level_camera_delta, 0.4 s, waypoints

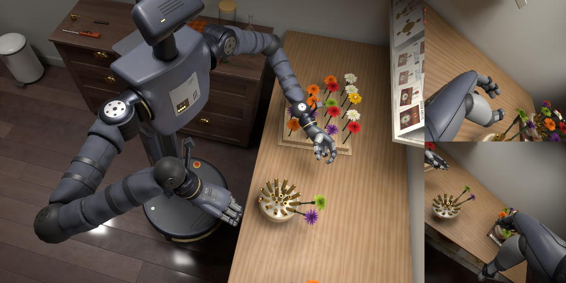R 1 836 318, 0 100 0, 98 0 -20, 96, tips 15 -12 123, 21 106 124, 4 106 125, -13 107 122, -28 104 102. L 417 1071 600, -17 10 -98, -94 -33 13, 28, tips 14 -25 124, 24 -68 126, 7 -69 126, -10 -40 66, -21 -39 60. Base. Camera 2076, -1 84 54, 100 1 0

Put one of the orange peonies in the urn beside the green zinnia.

R500500500500500500500t500500500 L527474614498452474500t500500500i500500500m500500500r500500500l500500500
